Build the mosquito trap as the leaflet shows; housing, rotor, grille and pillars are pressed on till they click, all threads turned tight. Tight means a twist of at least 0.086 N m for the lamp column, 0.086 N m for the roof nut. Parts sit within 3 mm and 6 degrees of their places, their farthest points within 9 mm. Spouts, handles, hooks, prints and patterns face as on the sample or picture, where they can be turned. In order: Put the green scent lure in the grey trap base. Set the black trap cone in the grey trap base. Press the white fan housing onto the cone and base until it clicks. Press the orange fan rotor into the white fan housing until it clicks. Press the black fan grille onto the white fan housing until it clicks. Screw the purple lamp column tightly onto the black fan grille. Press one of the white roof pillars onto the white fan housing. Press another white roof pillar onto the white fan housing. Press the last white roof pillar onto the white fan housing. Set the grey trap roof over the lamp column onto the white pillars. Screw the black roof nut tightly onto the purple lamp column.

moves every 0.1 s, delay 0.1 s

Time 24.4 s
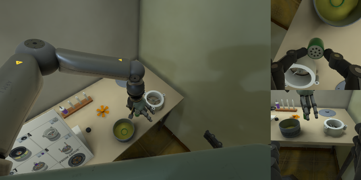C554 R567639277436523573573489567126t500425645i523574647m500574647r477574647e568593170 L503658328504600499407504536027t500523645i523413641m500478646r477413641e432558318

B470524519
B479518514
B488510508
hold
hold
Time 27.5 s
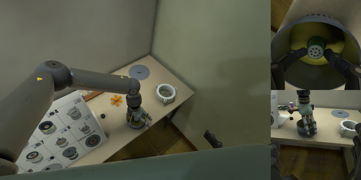C555 R567639277436523573573489567126t500425645i523574647m500574647r477574647e568593172 L502683329506600499407506536029t500524645i523413641m500477647r477413641e436575318

Lt500501500m500501500
Lm500499500
Lt500501500
Lt500501500m500499500
L500498499t500502500m500499500
L500492499t500504500m500496500e501493502
L499485499e499488503
R499499498 L499478499t500503500i500493495m500498500r500493495
L499473499i500489492r500489492
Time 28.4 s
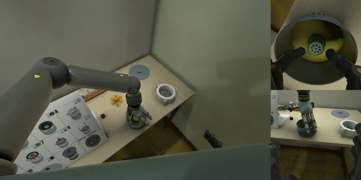C555 R567639277436523573573489567126t500425645i523574647m500574647r477574647e568593171 L502678329506600499407505536037t500527645i523412640m500473647r477412640e435570319

L499472499i500488491r500488491
L499473499i500491493r500491493
L500477499i500494496r500494496
L499481499i500496497r500496497
L499489499
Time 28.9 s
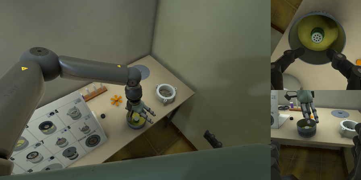C555 R567639277436523573573489567126t500425645i523574647m500574647r477574647e568592171 L502665329506600499407506536038t500528645i523398630m500473647r477398630e432563320

hold
hold
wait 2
L493500504t500496500m500504500
L485499510499501500500t500498499m500502499
L475498518499503501500t500494498i500503503m500507498r500503503
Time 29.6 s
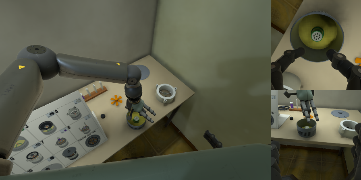C555 R567639277436523573573489567126t500425645i523574647m500574647r477574647e568593172 L500664330505600499407505536035t500527645i523398629m500474647r477398629e430562320

L467498523499504501500t500497500i500499500m500502500r500499500
L460498527499505501500t500499500m500502500e478490497
L457497529499506501500t500497499i500502501m500504499r500502501e477487495
L456496529499506501500t500501500i500499499m500499500r500499499e481487496
L455496529499506501500t500497499i500500499m500504499r500500499
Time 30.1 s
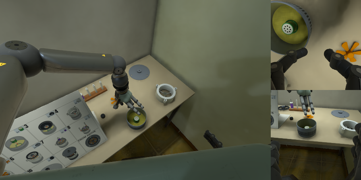C555 R567639277436523573573489567126t500425645i523574647m500574647r477574647e568593171 L481663344503600496411505545026t500523644i523400632m500479645r477400632e419557318

L456496527498507501500t500501501i500496497m500499501r500496497
L455494527498508501500t500499500i500497497m500502500r500497497
L454494525499508502500t500497500i500499499m500504500r500499499
L453494524499508502500t500500501i500496496m500499501r500496496
L453493522499508502500i500497497r500497497
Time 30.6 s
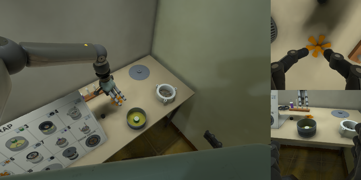C555 R567639277436523573573489567126t500425645i523574647m500574647r477574647e569592171 L456660359500600493418504557023t500522644i523402633m500481646r477402633e413552316

L452493519499509502500i500497498r500497498
L451493517499509502500t500501500
L450493515499509503500i500496496r500496496e499492499
L449493511499509503500e495496498
L449493507499509503500e491502496
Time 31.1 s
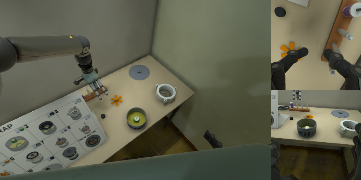C555 R567639277436523573573489567126t500425645i523574647m500574647r477574647e569592171 L429657369495599490428503570027t500523645i523399631m500479647r477399631e410549315

L448495502498509503500
L448497498499509503500
L448499492499509502500e479502491
L449500486499510502500e475502487
L450502481499510503500e472502485
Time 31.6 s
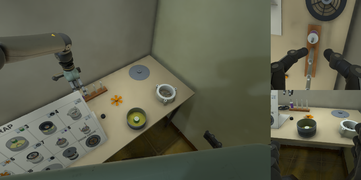C555 R567639277436523573573489567126t500425645i523574647m500574647r477574647e569592171 L398655367489599488443503582027t500523645i523398629m500479647r477398629e400550310

L453504478499509503500e471503483
L455507473499509503500e469502480
L458507471500509503500e467503475
L459508469500508503500e469502474
L460510467499508502500e471504474
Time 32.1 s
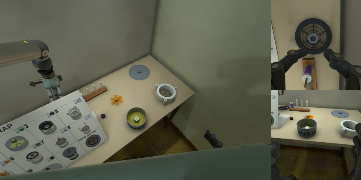C555 R567638277436523573573489567126t500425645i523574647m500574647r477574647e569592171 L373659353481598490458501591027t500523645i523398629m500479647r477398629e383551298

Re500499500 L461509467499508502500e472506470
L462510465500508503500e472506468
L463511465500508503500e474510466
L464511465500507502500e475515462
L463511465500507502500
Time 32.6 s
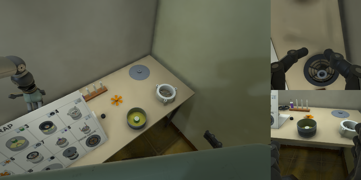C555 R567639277436523573573489567126t500425645i523574647m500574647r477574647e569592171 L354665336476597492471501596027t500523645i523398629m500479647r477398629e369556279

L462510465500507502500
L462510465500506502500
L463510466500505502500e487507468
L465509468500505502500
L467507471500504501500
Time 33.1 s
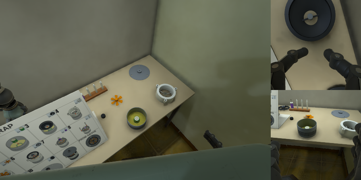C554 R567639277436523573573489567126t500425645i523574647m500574647r477574647e569592172 L333672318472596495482500598027t500523645i523398629m500479647r477398629e361559262

L475505478500503501500
L484503486
L493500494
L498499498
hold
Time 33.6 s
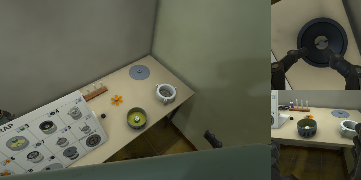C554 R567639277436523573573489567126t500425645i523574647m500574647r477574647e569592172 L323674310471596496486500599027t500523645i523398629m500479647r477398629e360559257

hold
hold
hold
L502498500
L503498501
hold
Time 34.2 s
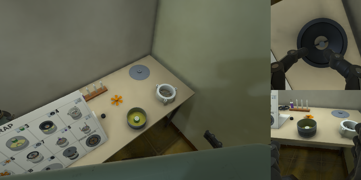C554 R567638277436523573573489567126t500425645i523574647m500574647r477574647e569592172 L323674310471596495485500599027t500523645i523398629m500479647r477398629e360559257

hold
L501499499
hold
L500501500
L499506503
L497513505501501500500
L495519506
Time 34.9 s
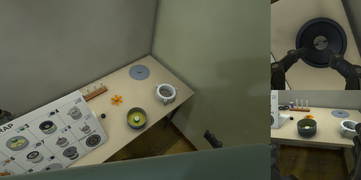C554 R567638277436523573573489567126t500425645i523574647m500574647r477574647e569592172 L323676311471596496486500599027t500523645i523398629m500479647r477398629e360561260

L495520506
L497518504
L499515501t500496500m500504500
L501512499t500495500m500505500
L501507499t500495500m500505500
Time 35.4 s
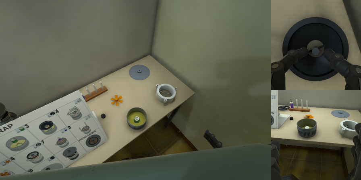C554 R567639277436523573573489567126t500425645i523574647m500574647r477574647e569592172 L320687313471596496486500599024t500522645i523398629m500480647r477398629e364567266

L501502499t500495500m500505500
Lt500495500m500505500
Lt500495500m500505500
Lt500495500m500505500
Lt500499500m500503499
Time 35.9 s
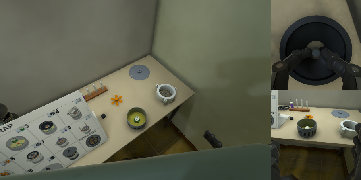C554 R567639277436523573573489567126t500425645i523574647m500574647r477574647e569592172 L320688313471596497486499599011t500515645i523398629m500486647r477398629e364568267

L501496499t500495498i500502502m500509496r500502502
L501491499t500491496i500505504m500515493r500505504
L501486500t500489495i500506505m500516492r500506505
L501481500t500489495i500506505m500517493r500506505
L501480500i500506505r500506505
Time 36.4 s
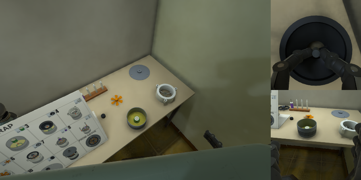C554 R567638277436523573573489567126t500425645i523574647m500574647r477574647e569592172 L320683313471596497486499599009t500514645i523403633m500488646r477403633e362564264

L501483499i500507505r500507505
L501488499t500490496i500507504r500507504
L501494499i500507504r500507504
Li500507504r500507504
Li500507504r500507504
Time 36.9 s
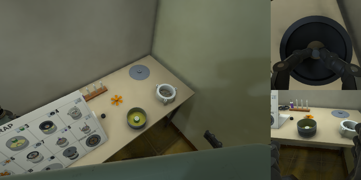C554 R567638277436523573573489567126t500425645i523574647m500574647r477574647e569592172 L320678313471596497486499599009t500514644i523413640m500488647r477413640e361562262

hold
L502498500500502500500i500506503r500506503
L504498501500506500500i500506503r500506503
L510496504500511500500
L517493507500516501500
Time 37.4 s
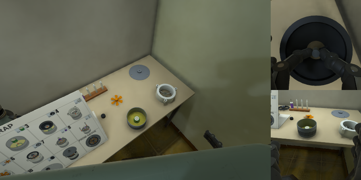C554 R567638277436523573573489567126t500425645i523574647m500574647r477574647e569592172 L322677314471596499495500600009t500514644i523421644m500488647r477421644e361561260

L524491511500521500500
L530489514500524500500
L534487516500525500500
L536487517500524500500
L537487518500524500500
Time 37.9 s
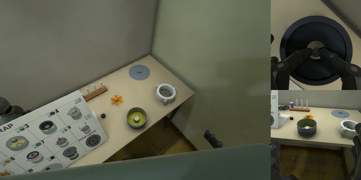C554 R567639277436523573573489567126t500425645i523574647m500574647r477574647e569592172 L340671324473596512542500591009t500514644i523422645m500488647r477422645e359558256

L539487519500525499500
L540487519500525499500
L542486520500525500500
L544486521500525500500
L544485521500524500500
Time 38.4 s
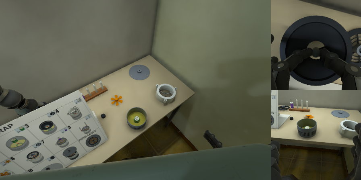C554 R567638277436523573573489567126t500425645i523574647m500574647r477574647e569592172 L360665334481596522576500565009t500514644i523422645m500488647r477422645e359556258

L546485522500524499500
L547485522500524499500
L547486523500523500500e507494522
L547486523501522500500e509492524
L547486522500521499500
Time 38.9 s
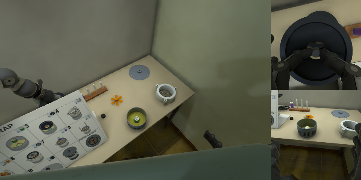C554 R567638277436523573573489567126t500425645i523574647m500574647r477574647e569592172 L385658347492596529597500525009t500514644i523422645m500488647r477422645e363553268

L547486521500520499500
L548486522500520500500
L548487521500520500500
L547488521500518500500
L549489520500517500500
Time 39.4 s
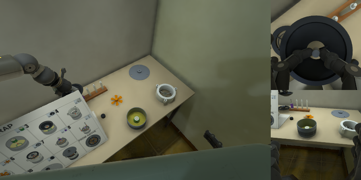C554 R567638277436523573573489567126t500425645i523574647m500574647r477574647e569592172 L411651359504596529599500488009t500514644i523422645m500488647r477422645e371550283

L549491518500517500500e523492529
L551493515500516499500e525493529
L552496510501515499500e527494528
L553500504501515500500
L551506496500514500500
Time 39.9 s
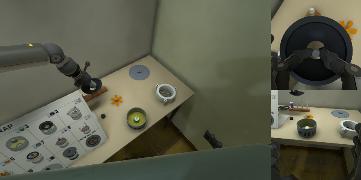C555 R567639277436523573573489567126t500425645i523574647m500574647r477574647e569592171 L439649366512596527591500459009t500514644i523422645m500488647r477422645e385547299

L550508489500513500500
L548512482500512500500
L547514477500512499500
L545514475500511499500
L544515473501510500500
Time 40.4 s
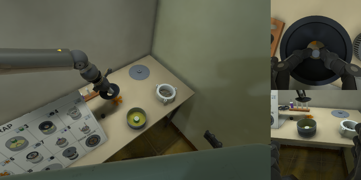C555 R567638277436523573573489567126t500425645i523574647m500574647r477574647e569592171 L468656356518596523578500437009t500514644i523422645m500488647r477422645e396551308

L543515471501510500500
L542516469500509499500
L540514470500508499500
L537513471500507500500
L531511475500505500500e527507510
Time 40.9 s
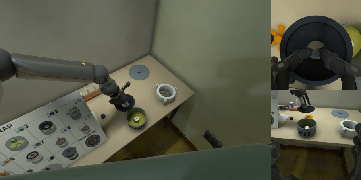C555 R567638277436523573573489567126t500425645i523574647m500574647r477574647e569592171 L488664342522596520568500427009t500514644i523422645m500488647r477422645e409559314

L522507482500503500500e520504507
L512503489500502500500e510504503
L504501495
hold
hold
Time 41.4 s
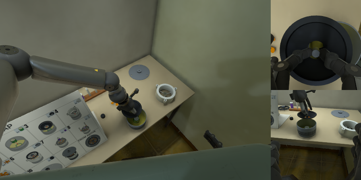C555 R567638277436523573573489567126t500425645i523574647m500574647r477574647e569592171 L495666337522596519565500424009t500514644i523422645m500488647r477422645e415560316

hold
hold
hold
L498500498
hold
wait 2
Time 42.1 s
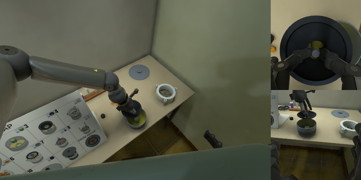C555 R567638277436523573573489567126t500425645i523574647m500574647r477574647e569592171 L494667337522596519566500424009t500514644i523422645m500488647r477422645e415560316

L504499494
L510499488501500501500
L515500483502500502500
L517501481502500502500
L513504485
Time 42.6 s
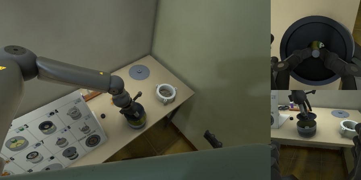C555 R567638277436523573573489567126t500425645i523574647m500574647r477574647e568592171 L500667331520596521565503424009t500514644i523422645m500488647r477422645e421562318

L507507491501500501500
L502509496
L500508497
L499507499
L499507499
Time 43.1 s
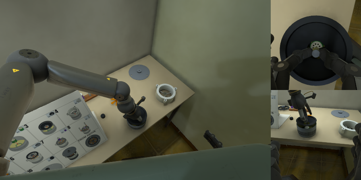C555 R567638277436523573573489567126t500425645i523574647m500574647r477574647e568592171 L502672329519596522565504425009t500514644i523422645m500488647r477422645e424565318

L499507499
L500507499
L499507499
L499506499
L499503499
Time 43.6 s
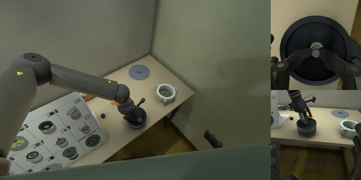C555 R567639277436523573573489567126t500425645i523574647m500574647r477574647e568592171 L502676329519596522565504425009t500514644i523422645m500488647r477422645e425568318

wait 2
L500501499t500493497m500513494
Lt500498499m500505498
Lt500501500m500499500
hold
Lt500501500m500499500
L499499499t500501500
L499497499t500503500m500497500
L500493499t500506500i500492496m500494500r500492496
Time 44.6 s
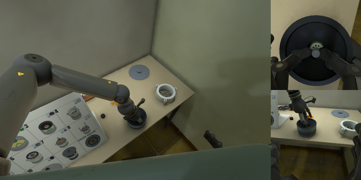C555 R567639277436523573573489567126t500425645i523574647m500574647r477574647e568592171 L502676329519596522565504425014t500517645i523422645m500485647r477422645e425568318

L500490499t500506500i500484491r500484491
L499488499t500502500i500483491m500499500r500483491
L499489499t500503500i500484490m500497500r500484490
L499491499t500506500i500489492m500495500r500489492
L497493502500499500500t500509500i500493494m500491500r500493494
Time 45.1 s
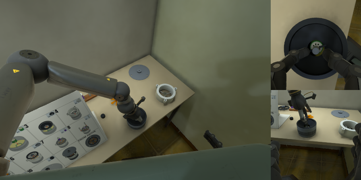C555 R567638277436523573573489567126t500425645i523574647m500574647r477574647e568592171 L502671328519596522565504425025t500522645i523401633m500480647r477401633e424565318

L495494505500498500500t500511500m500489500
L493494508500497500500t500512500m500488500
L491494511500496500500t500513500i500497497m500488500r500497497
L489494515500494500500t500513500m500488500
L486493518500492500500t500513500m500488500
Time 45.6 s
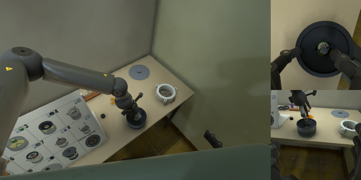C555 R567638277436523573573489567126t500425645i523574647m500574647r477574647e568592171 L498668334517596523571504429057t500538645i523400631m500463647r477400631e421562318

L485493519500491500500t500513500m500488500
L484493520500490500500t500513500m500488500
L483492522499488500500t500513500m500488500
L484492522499487500500t500513500m500488500
L485493521500487500500t500513500m500488500
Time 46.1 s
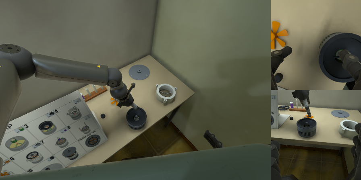C555 R567638277436523573573489567126t500425645i523574647m500574647r477574647e569592171 L490664346513596525584503445092t500556645i523400631m500446647r477400631e417559317

L484493521500487500500t500513500m500488500
L484493521500487499500t500513500m500488500
L483493522500486500500m500489499
L483493522499486500500t500506500
L484493522499486500500t500505500
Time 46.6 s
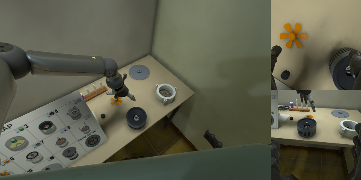C555 R567638277436523573573489567126t500425645i523574647m500574647r477574647e569592171 L481660358507596526595502469125t500571645i523400631m500429647r477400631e414558316

L484493522500486500500m500498500
L485493521500486500500
L484492521500486500500
L484492521500486499500
L484493521500487499500
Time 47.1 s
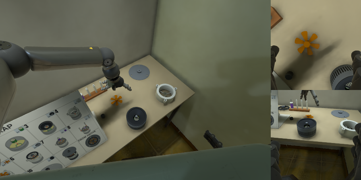C555 R567638277436523573573489567126t500425645i523574647m500574647r477574647e568592171 L472657371501596527600501495126t500575645i523400631m500427647r477400631e415557317

L483493521500488500500
L484493522500489500500
L485493521500490500500
L486493519500491500500
L487493517500493500500
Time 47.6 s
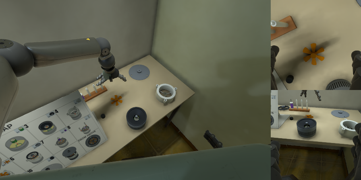C555 R567638277436523573573489567126t500425645i523574647m500574647r477574647e568592171 L463653382496597526599500515126t500575645i523400631m500427647r477400631e417556317

L489494514500495500500
L491496511500496500500
L493497508501497500500
L495497505501498500500
L497498502
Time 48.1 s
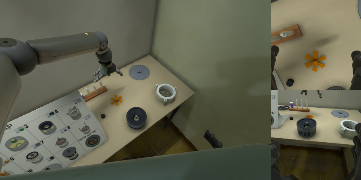C555 R567638277436523573573489567126t500425645i523574647m500574647r477574647e568592171 L459651389494597525597500522126t500575645i523400631m500427647r477400631e419556318

hold
hold
hold
B498493495
B494481485
B489468475
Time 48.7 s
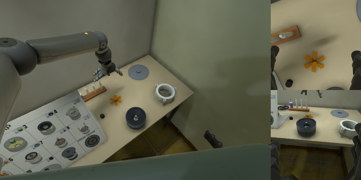C555 R568638277436524573573489567126t500425645i523574647m500574647r477574647e571592171 L460652389495597525597499522126t500575645i523400631m500427647r477400631e422556317

B485457467
B481449461
B479444457
Lr500497497 B479443456
B481446458
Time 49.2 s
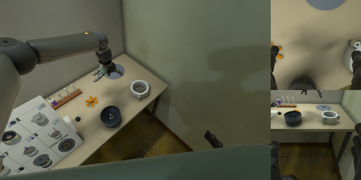C555 R567639277436523573573489567126t500425645i523574647m500574647r477574647e567592171 L458651389494596526597500522126t500575645i523399631m500427647r477399631e418556318

Li500497497 B482451461
B485460467
B489471476
B494483486
hold
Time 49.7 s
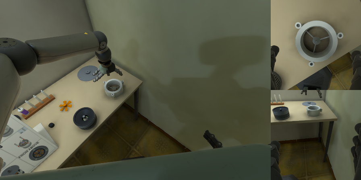C554 R565639277436523573573489567126t500425645i523574647m500574647r477574647e565592172 L457651389493596526597501523126t500575645i523400631m500427647r477400631e416556318

hold
hold
hold
hold
hold
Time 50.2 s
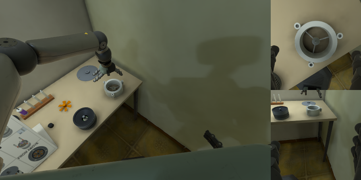C555 R567638277436523573573489567126t500425645i523574647m500574647r477574647e569592171 L459652389494597525597500522126t500575645i523400631m500427647r477400631e420556318

hold
hold
hold
hold
Lt500501499m500499500
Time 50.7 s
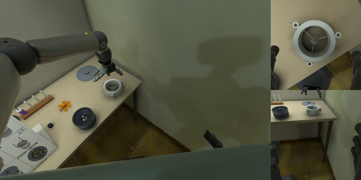C555 R567638277436523573573489567126t500425645i523574647m500574647r477574647e569592171 L459651389494597525597500523126t500575645i523400631m500427647r477400631e420556318

Lt500507496m500493497
Lt500517489m500483491
Lt500524483i500498497m500476485r500498497
Lt500522482m500477484
Lt500516487i500498497r500498497
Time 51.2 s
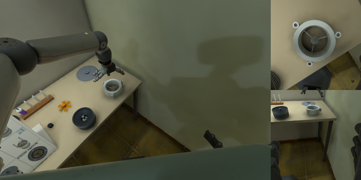C555 R567638277436523573573489567126t500425645i523574647m500574647r477574647e568592171 L459651389494596526597500522126t500594633i523401632m500405635r477401632e419556318

hold
hold
hold
L500505499t500497503i500499498m500503502r500499498
L500513499t500493506i500503500m500507504r500503500
L500523499t500490509i500507502m500511507r500507502
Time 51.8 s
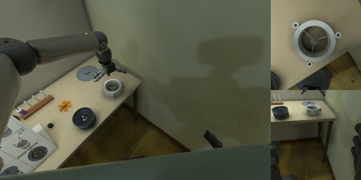C555 R567638277436523573573489567126t500425645i523574647m500574647r477574647e568592171 L459653389494597525597500523126t500601626i523403634m500401631r477403634e420557318

L499529499t500488510i500508503m500512508r500508503
L500532499t500488509i500506502m500511507r500506502
L499531499t500494505i500506504m500503502r500506504
L499528499t500494504i500506504m500504502r500506504
L500526499t500499501i500502501m500500501r500502501
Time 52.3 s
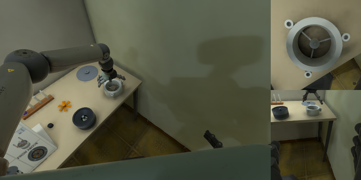C555 R567638277436523573573489567126t500425645i523574647m500574647r477574647e568592171 L459669389494597525597500523126t500589637i523413638m500414639r477412638e425567318

L500521499t500493504i500502501m500504503r500502501
L500516499t500497502i500501501m500500501r500501501
L500513499t500494504i500503503m500504503r500503503
L499511498t500495503i500504503m500506504r500504503
L499506499t500494503i500505503m500508504r500505503
